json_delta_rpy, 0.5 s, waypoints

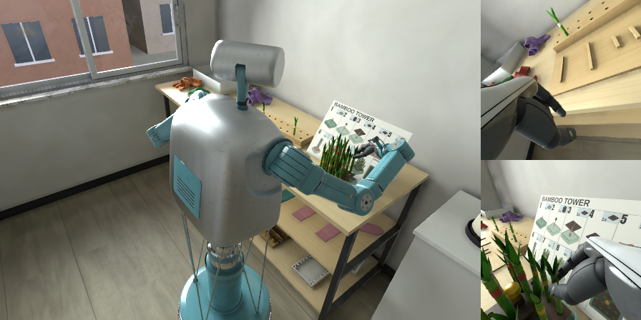R 595 -136 173, -31 63 -71, 90 44 0, 1, tips 15 35 124, 16 57 125, 6 45 63. L 325 500 58, 0 0 -100, -82 -57 0, 12, tips 15 -27 124, 15 -67 125, 6 -43 74. Base. Camera -452 -688 879, 50 65 -57, 81 -59 2

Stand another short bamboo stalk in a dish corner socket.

{"right": {"position": {"x": 0.0, "y": 0.1, "z": -7.6}, "grip": 0.00, "thumb": {"thumb_x": 2.0, "thumb_y": 10.0, "thumb_z": -3.0}, "index": {"index_x": 2.1, "index_y": -9.8, "index_z": -2.9}, "middle": {"middle_x": 0.0, "middle_y": 0.0, "middle_z": -0.2}}, "left": {"thumb": {"thumb_x": 0.1, "thumb_y": -0.2, "thumb_z": 0.0}, "index": {"index_x": -0.1, "index_y": 1.2, "index_z": 0.0}, "middle": {"middle_x": -0.1, "middle_y": -0.1, "middle_z": 0.3}}, "base": {"forward": 0.0, "left": 0.1, "turn_left": 0.0}}
